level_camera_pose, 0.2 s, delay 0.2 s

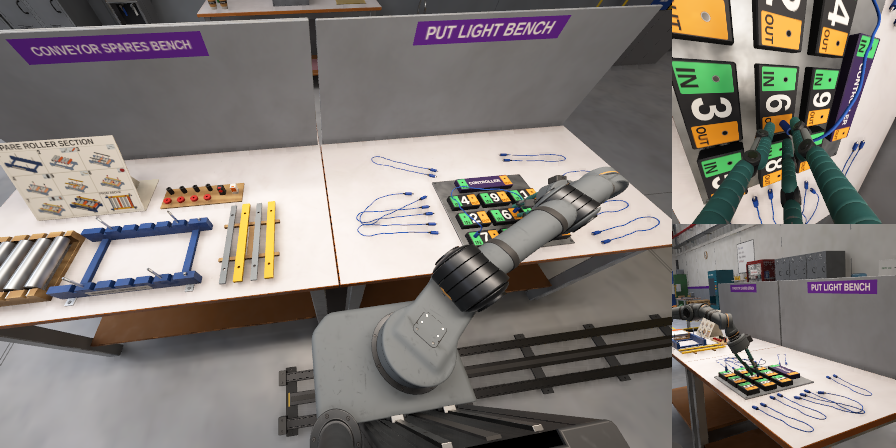R 720 725 578, 5 90 44, -80 -23 56, 29. Base. Head -8 55. Camera 787, 0 82 57, 100 0 0
R680681394505590544420477556029 B500500500 E500500

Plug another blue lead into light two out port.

R672664391517591539411497545029 E499500
